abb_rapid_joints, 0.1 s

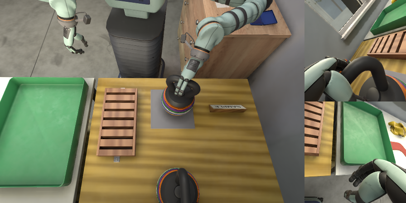R joints 110 67 -83 126 127 -106 151, 418 -135 183, -34 23 -91, 75 -53 -41, 17, tips 13 24 104, 20 54 105, 5 54 105. L joints 46 91 -28 123 84 -61 56, 522 294 180, 16 -6 -99, -95 26 -17, 61, tips 13 -4 105, 20 -81 106, 5 -75 105. Torso joints 179. Base. Camera 855 227 715, -42 -6 -91, -17 98 2
T_ROB_R: MoveAbsJ [110.5,67.1,-82.8,126.0,127.5,-105.6,150.5], vmax, fine, tool0;
T_ROB_R: g_MoveTo 17.3;
T_ROB_R: Set_thumb [12.6,24.4,104.1];
T_ROB_R: Set_index [19.6,54.3,105.3];
T_ROB_R: Set_middle [5.2,54.3,105.0];
T_ROB_L: MoveAbsJ [46.1,90.7,-27.8,122.6,84.4,-60.9,55.8], vmax, fine, tool0;
T_ROB_L: g_MoveTo 61.3;
T_ROB_L: Set_thumb [12.7,-4.2,104.9];
T_ROB_L: Set_index [20.2,-81.2,106.0];
T_ROB_L: Set_middle [4.9,-75.1,105.4];
Set_torso [178.7];
Set_base [0.0,0.0,0.0];

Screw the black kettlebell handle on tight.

T_ROB_R: g_MoveTo 17.2;
T_ROB_R: Set_thumb [12.7,24.3,104.2];
T_ROB_R: Set_index [19.5,54.2,105.3];
T_ROB_R: Set_middle [5.2,54.2,105.0];
T_ROB_L: MoveAbsJ [44.8,91.3,-26.9,123.7,81.6,-59.3,57.4], vmax, fine, tool0;
T_ROB_L: g_MoveTo 80.6;
T_ROB_L: Set_thumb [12.7,10.8,102.9];
T_ROB_L: Set_index [20.2,-89.2,104.0];
T_ROB_L: Set_middle [4.9,-90.0,105.4];
